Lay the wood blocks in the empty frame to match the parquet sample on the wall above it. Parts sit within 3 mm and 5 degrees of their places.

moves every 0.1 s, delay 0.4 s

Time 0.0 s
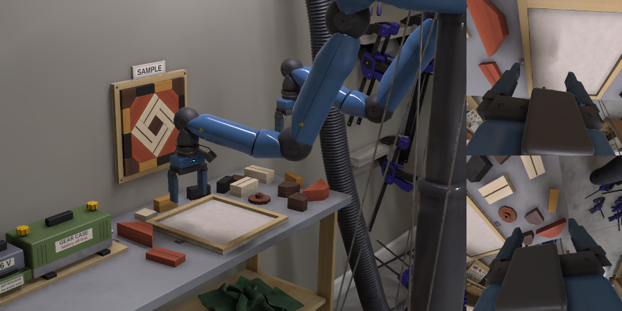C518 R548665830500600500574500567094e614631792 L466685736499600500574501567094e541636709

hold
B501505503
B503516510
B506531519
B509543527
B510549531
B510549531
B508543527
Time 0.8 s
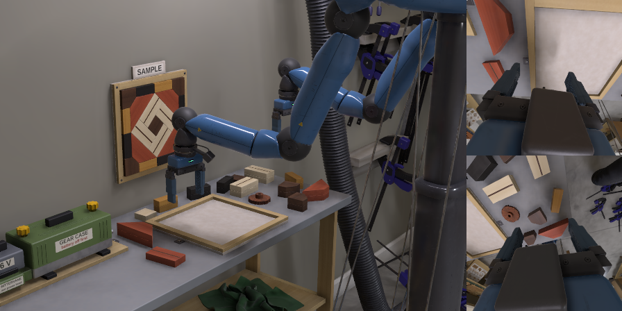C518 R543665827499600500573501568094e611631791 L463684731498600499573502568094e539636707

B506530519
B503514510
hold
hold
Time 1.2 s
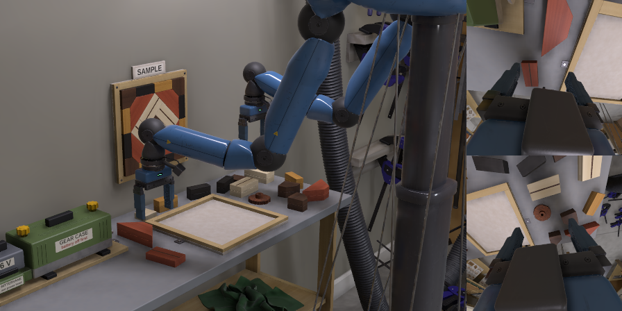C518 R516666809500600500567500574094e587631778 L444686707499600500567501574094e523636689

hold
hold
hold
hold
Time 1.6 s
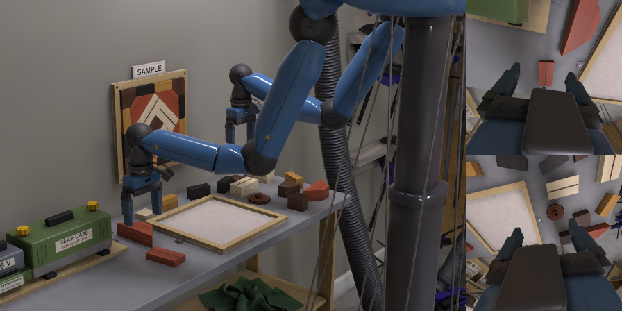C518 R506665800500600500564500576094e577631772 L438686696499600500564500577094e516636680

hold
hold
hold
L502498502
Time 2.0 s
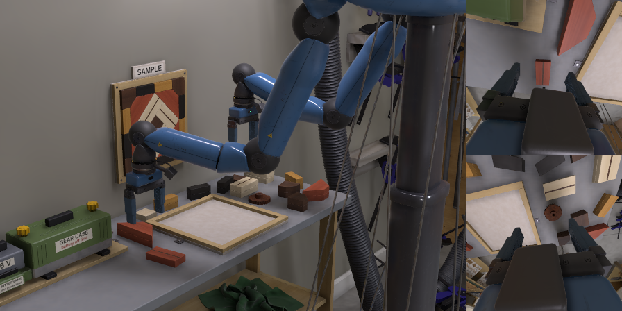C518 R507666801500600500565500576094e578631773 L439685697499600500564501577094e517636681

R500500500 L502496502
L503493502500500499500
L506488504
L508483507
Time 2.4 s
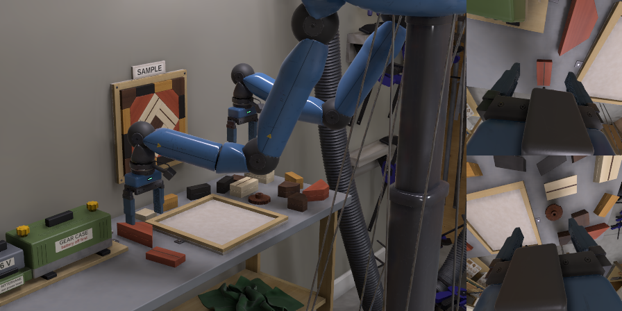C518 R507665801500600500564500576094e577631773 L439685696499600500564501577094e516636681

L508486506
L505491504
L502496502
hold
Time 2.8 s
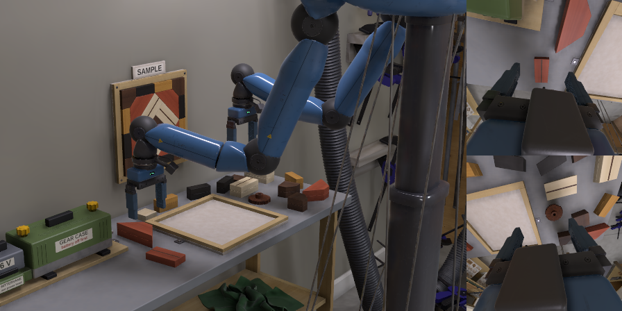C518 R506665801500600500564500576094e577631773 L441681698500600500564500577094e517636681

hold
hold
hold
R500499500 L500499500
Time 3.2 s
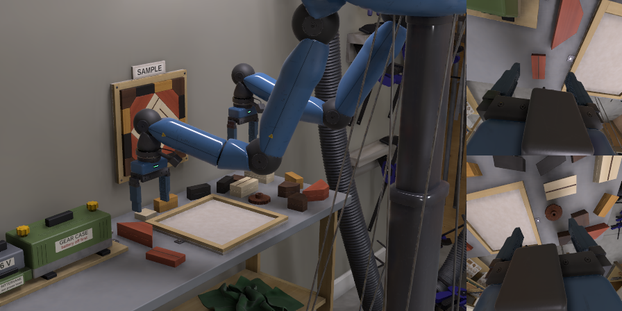C518 R507665801500600500564500576094e577631773 L443678700500600500564501577094e518637682

R500499499 L500499499
hold
hold
hold
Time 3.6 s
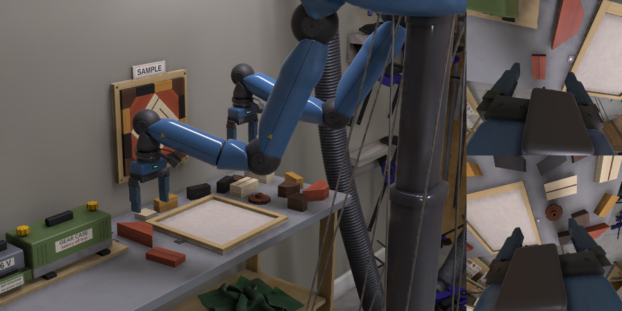C518 R506665801500600500564500576094e577631773 L442678699500600500564500577094e518637682

R500502500 L500502500
R500507500e500508500 L500507500e500508500
R501515500e500517500 L501515500e500516500
R500522500e500521500 L500521500e500521500
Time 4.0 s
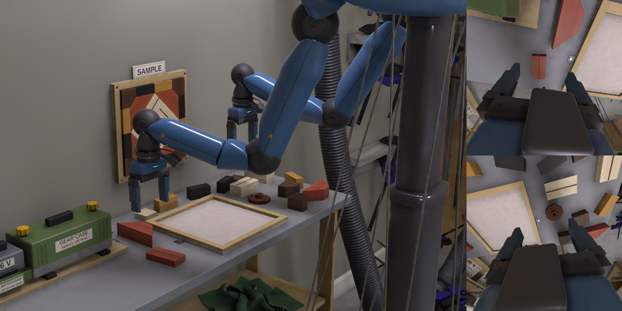C518 R506665800500600500564500576094e577631773 L442678699500600500564500577094e518637681

R500526500e501521500 L500526500e501521500
R500524500e501521500 L500525500e501521500
R500520500e500520500 L500520500e500520500
R500518500e500520500 L500517500e499520500
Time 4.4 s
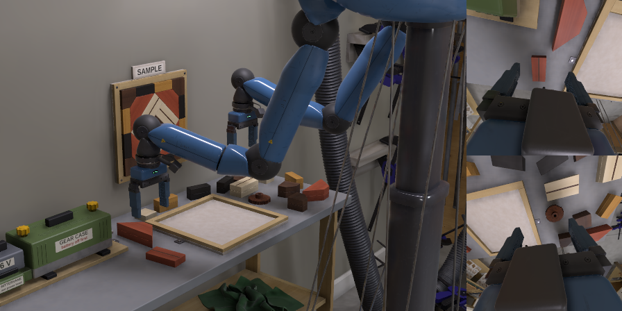C518 R506669800500600500564500576094e577635773 L442682699500600500564500577094e518640681

R500519500e500520500 L500518500e500520500
R500520500e500520500 L500520500e500520500
R500516500e499520500 L500517500e499520500
R500509500e499516501 L500509500e499516500
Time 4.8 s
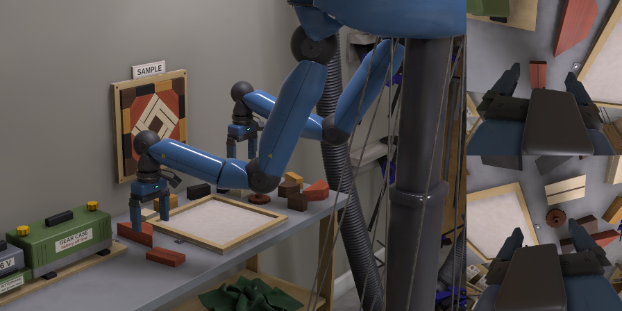C518 R506680800500600500564500576094e578644772 L442692699500600500564500577094e518649681

hold
hold
hold
hold
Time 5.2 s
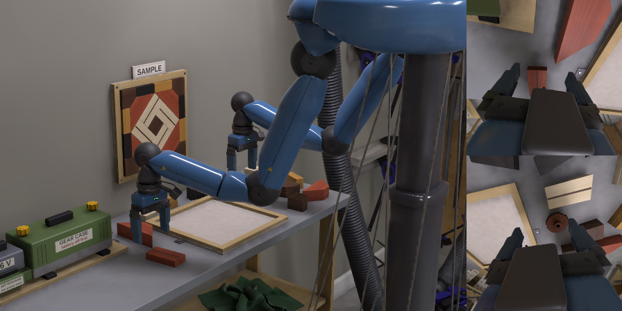C518 R506688800500600500564500576094e577653772 L442701699500600500564500577094e518658681

hold
R502500501 L501497501500500500477
R505500503500499501500 L504494504
R516500508501498502500 L512493513501499499500
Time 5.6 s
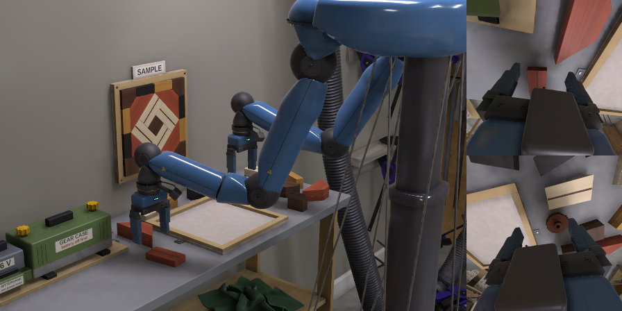C518 R506688800500600500564500576094e577654773 L442701699500600500564500577094e518660681

R529500514502497504500 L521494523500498499500
R540500520503497504500 L529496532500498500500
R546500525503497504500 L534498537500498500500
R549500526503497503500 L535499539
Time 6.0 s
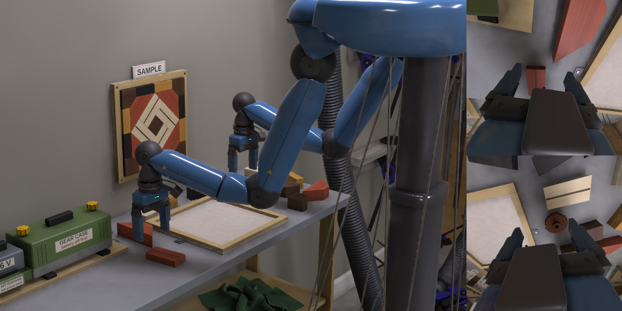C518 R508688801499600500564501577094e578655773 L443699701500600500564500577081e518660682

R548500525503497502500 L535500539500498500500
R548500525503497500500 L535501539
R548500525503497499500 L534501538500498500500
R549500525503497499500 L534500538500498499500
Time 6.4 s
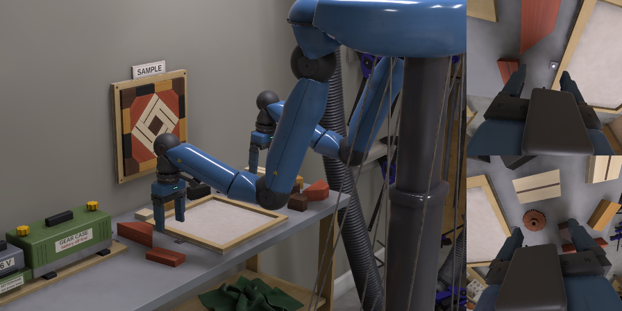C518 R526688811492600504560501580094e591660771 L456698715500600500562500579071e524662684

R549501525503497499500 L535499539501498499500
R550502525502497498500 L535499540501498500500
R550505525501497496500 L535500539500498500500
R548511524499496495500 L534500539
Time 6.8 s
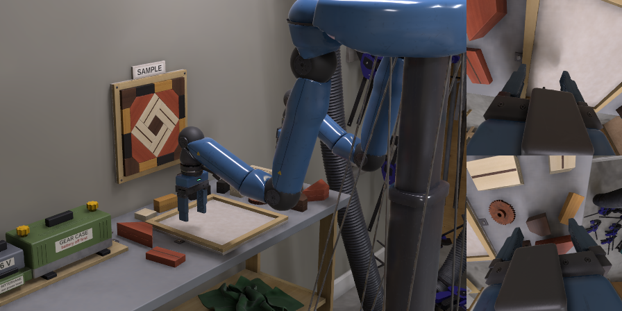C518 R547688822491599508556499583094e604663768 L471698732500600499559501581071e531663686

R545515522497496495500 L534500539500498499500
R538516518495497496500 L534500539
R529515514495498496500 L534499539501498500500
R518511508497499497500 L534499539501498500500
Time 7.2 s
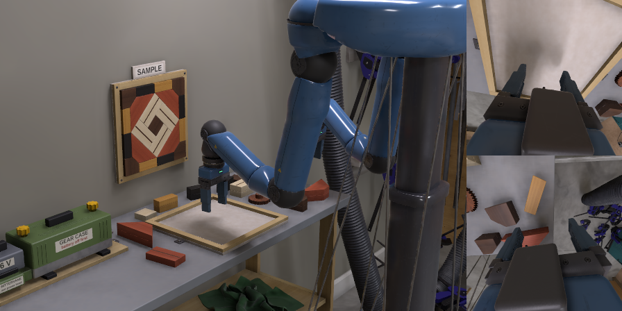C518 R569690833494599509552495585094e611665766 L487698750500600500557501582071e534663690

R508506503498499498500 L534499539
R503502501 L534499539500498499500
L534500538
L534500539501498500500
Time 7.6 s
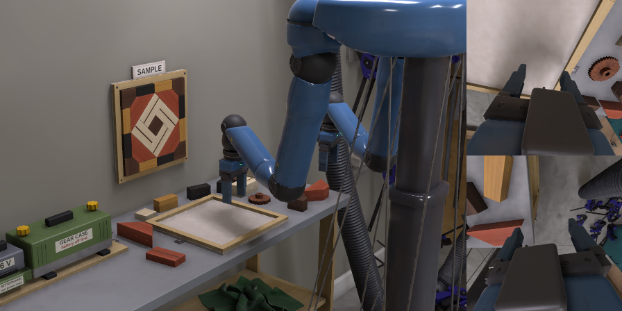C518 R583696840498600503548498588094e612664768 L500698765500600500555500584071e535661697

L535499539501498500500
L535499539500498500500
L534499538500498500500
L533499537501498500500
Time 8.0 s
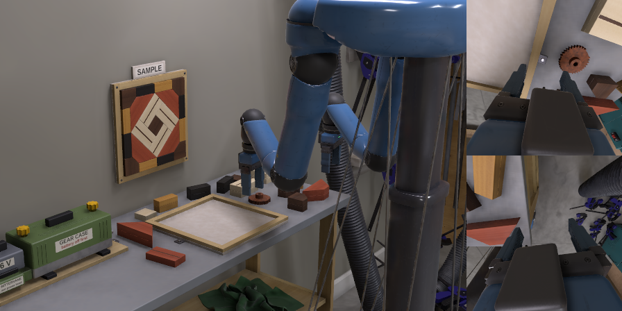C518 R585698841500600501547499588094e612664769 L517698784500600500552500585071e537658709

L532499535
L526499529501499499500
L519499522501498499500
L511499513
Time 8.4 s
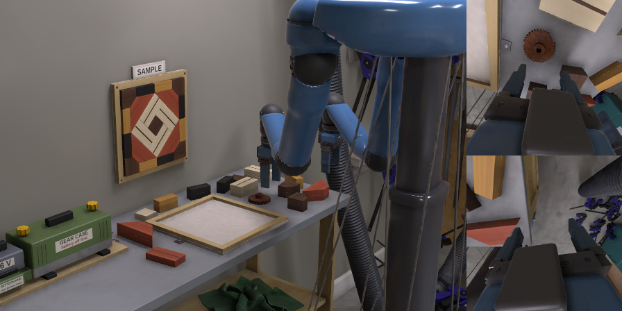C518 R585698841500600501547499588094e612664769 L532698802500600499549501587071e541651722

L505499506
L501500501500500500500
L500500500
hold
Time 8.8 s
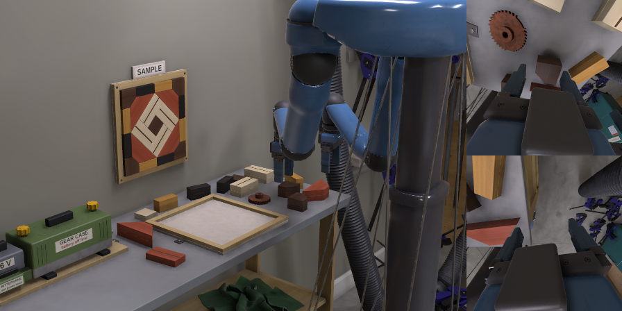C518 R585698841500600501547499588094e612664769 L542698814500600500547500588071e545644733

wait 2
L501504500
L501509501
L501512501
L501513500500499501500
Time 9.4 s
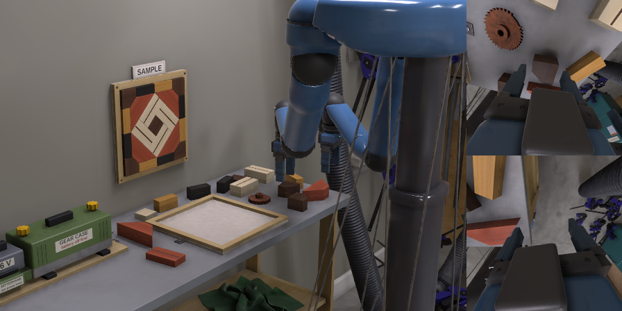C518 R585698841500600501547499588094e612664769 L543698814500600500547500588071e545642735

L501511500
L501507500500500500500
L500503500
hold
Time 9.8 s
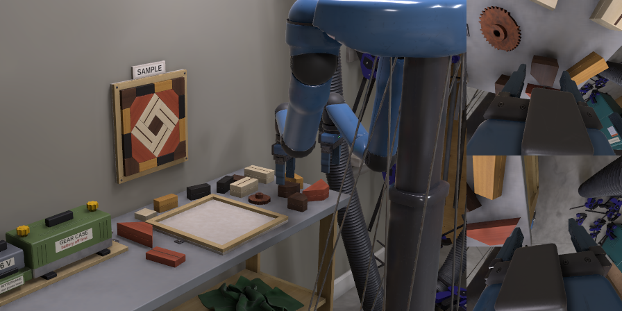C518 R585698841500600501547499588094e612664769 L543701815500600500547500588071e546642735

hold
L500500500500500500460
L500500499500500500460
L500500500500500500460
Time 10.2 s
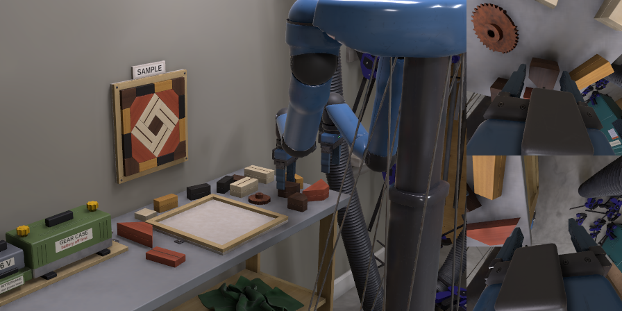C518 R585698841500600501547499588094e612664769 L544705815500600500547500588071e546642735

hold
L500499500500500500460
L501500499500500500490
L500496499500501500490
L500489499500502500490
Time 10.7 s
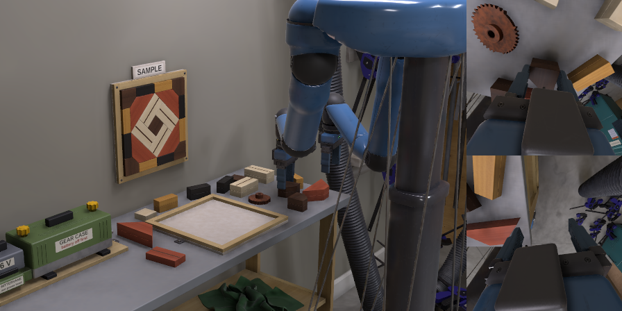C518 R585698841500600501547499588094e612664769 L544705815500600500547500588057e546642735

L499483495500506500500
L497480489500512500500
L495482485500515500500
L494490480500517500500
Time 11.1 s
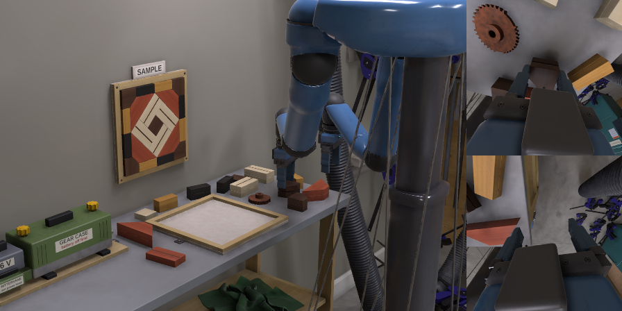C518 R585698841500600501547499588094e612664769 L544703815500600500548500588056e546642735

L493497478500518500500
L493499478499518500500
L493500479499517500500
L493500479500517500500
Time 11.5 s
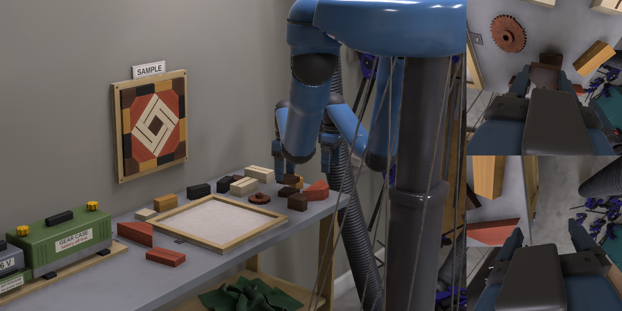C518 R585698841500600501547499588094e612664769 L542696810500600501563500578056e545645731

L493500478500517500500
L493500478500518500500
L493500477500518500500
L494500478500517500500
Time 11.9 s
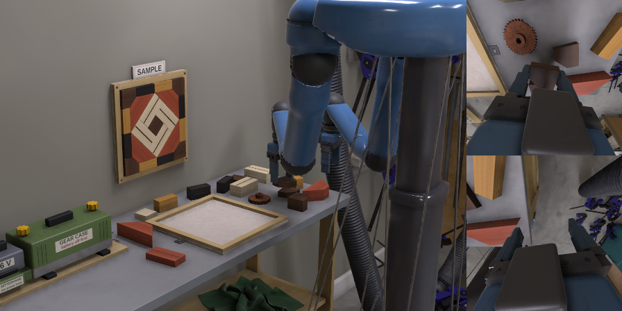C518 R585698841500600501547499588094e612664769 L539696800500600500582500558056e544651723

L494500478499517500500
L493500478499518500500
L493500478500518500500
L493500478500517500500
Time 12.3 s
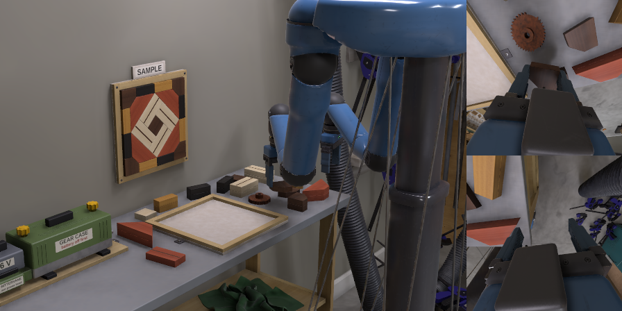C518 R585698841500600501547499588094e612664769 L536695790500600501594500534056e544656714

L493500478500517500500
L493500478501517500500
L494500479502518500500
L494500479502518501500
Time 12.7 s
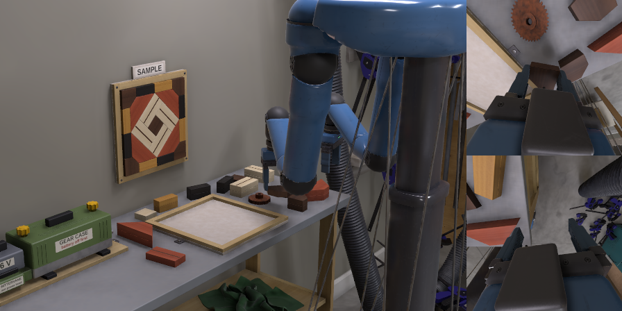C518 R585698841500600501547499588094e612664769 L533696780500600500600500507056e543660706

L493500478501517501500
L493500478501517501500
L493502479500518501500
L493504479499518500500
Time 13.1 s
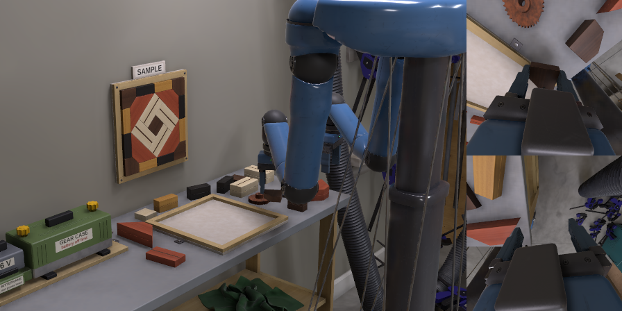C518 R585698841500600501547499588094e612664769 L531696772500600502599500484056e544662696

L494507481498517500500
L496511484497515500500
L498510489497512500500
L498507494499507500500
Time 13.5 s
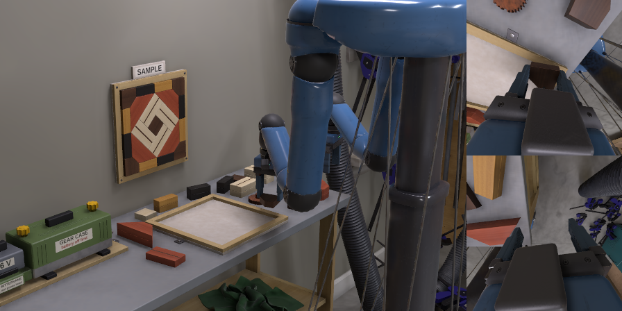C518 R585698841500600501547499588094e612664769 L527696761499600504589502455056e545664687

L499503498500503500500
hold
hold
L500500500
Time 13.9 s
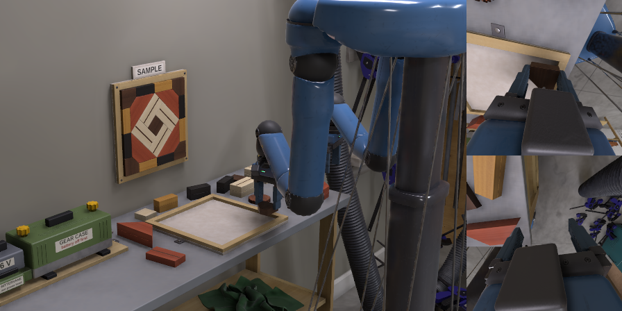C518 R585698841500600501547499588094e612664769 L526700755500600500579500438056e546665682

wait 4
L500501502
L499501504
L499501504
L499502504
L500504502
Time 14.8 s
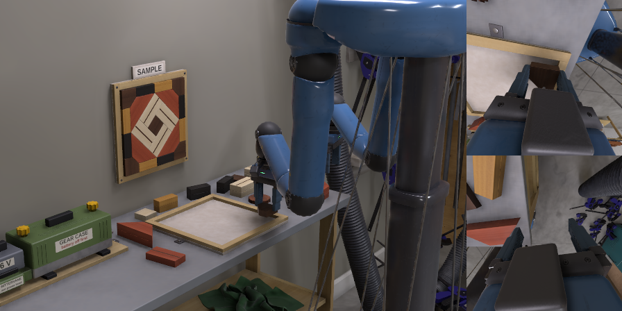C518 R585698841500600501547499588094e612664769 L525701755500600500577500436056e546665681

L500507500
L500510499
L500510500
L501509500
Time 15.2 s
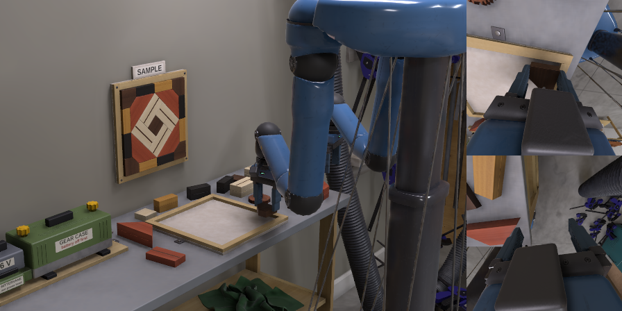C518 R585698841500600501547499588094e612664769 L525702756500600500577500436056e545665683

L502506500
L503503500
L503502500500500500510
L502502500500500499508
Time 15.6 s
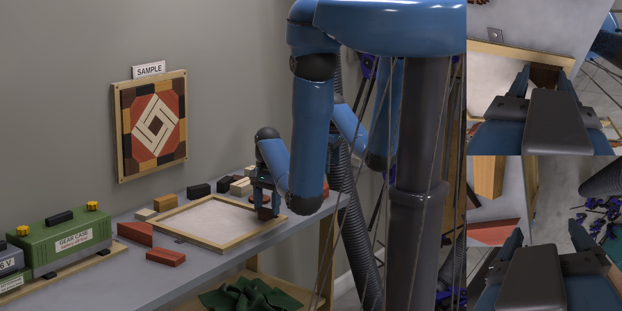C518 R585698841500600501547499588094e612664769 L525706756500600500577500436056e546665682

hold
hold
hold
hold
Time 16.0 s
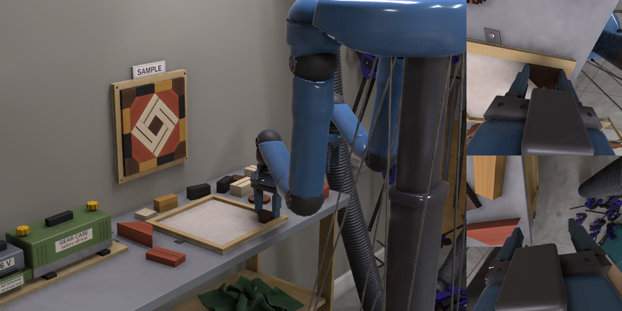C518 R585698841500600501547499588094e612664769 L525707756499600500577501437056e546665681

R499499500500500500477 L501499500
R498500499 L500493498
R496500497500500501500 L499486494
R486500491 L496480482500499500500
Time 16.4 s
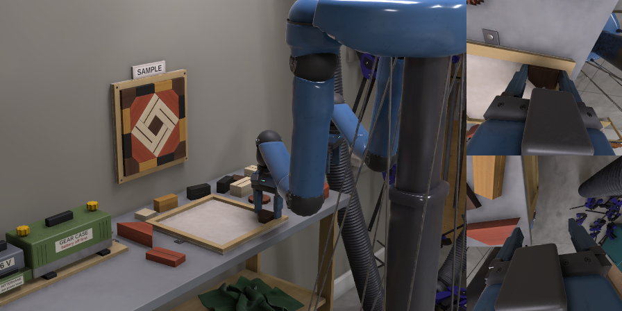C518 R585698841500600501547499588094e612664769 L526708757500600500577500436064e546665681

R475499484 L494479471501497500500
R465499477 L493485468501496500500
R459499473 L493493470501497500500
R457500473 L495497480
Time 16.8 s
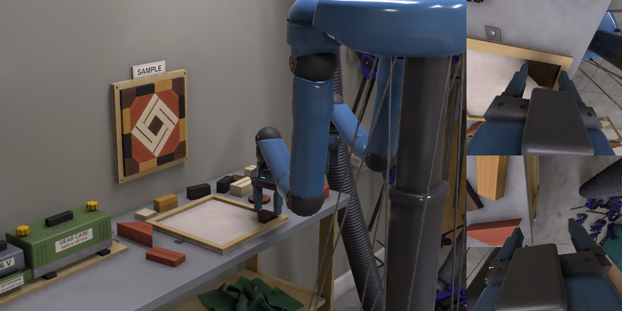C518 R583698840499600501547499588090e612664769 L525704755500600500577500437064e546665681

R457500474 L498499490500499500500
R458501475499500500500 L499500497
R460503475498500500500
R467506479
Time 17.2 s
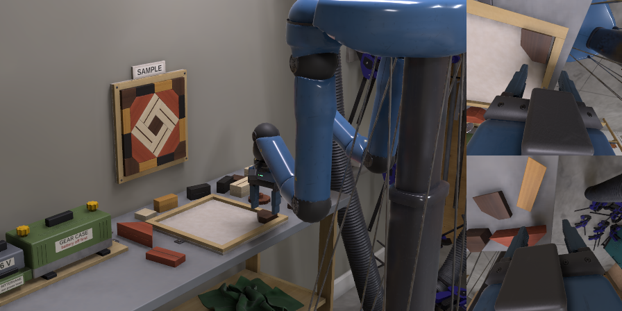C518 R568697829500600502547499588071e611664767 L523698741500600502580501440064e549665671

R475508484
R485508490
R493505496
R497502499
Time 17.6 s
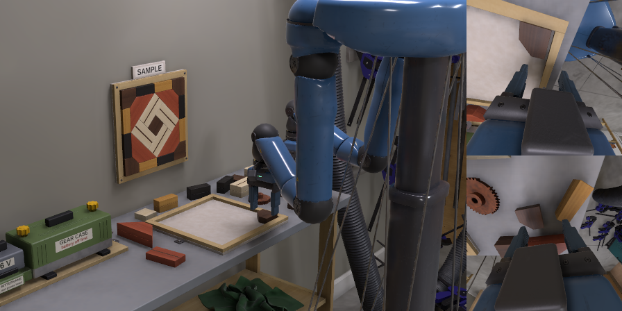C518 R550698818500600500547500588071e607664767 L522698740500600502581501441064e550665669

R499500500
hold
hold
hold
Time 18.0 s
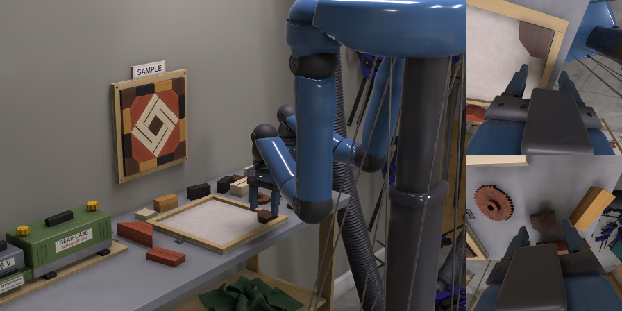C518 R544701815500600500547500588071e605664767 L522698740500600502581501441064e550665669

R500505500
R500511500
R500515500
R499515500
R500513499
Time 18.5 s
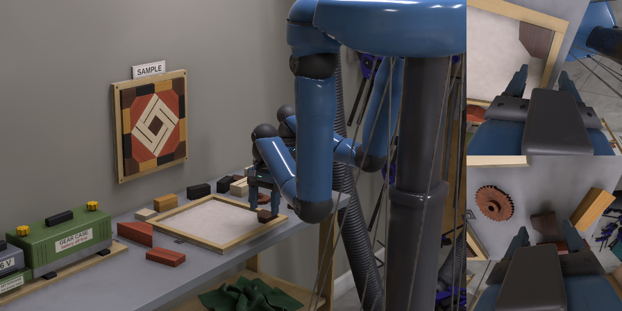C518 R544701815500600500547500588071e605664767 L522698740500600502581501441064e550665669

R500508499
hold
R500500500
R500500500500500500460
